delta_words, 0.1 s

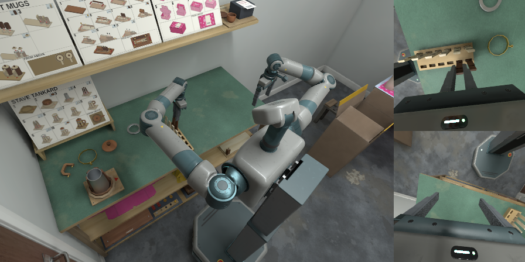R 444 931 1014, 0 100 0, -72 0 -69, 128. L -72 1078 968, -9 100 -5, -54 0 84, 21. Base. Camera 1226, 4 78 62, 100 -6 0

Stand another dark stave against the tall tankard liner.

R right 0 tipaway 0 L up 62 close 21 B500500500
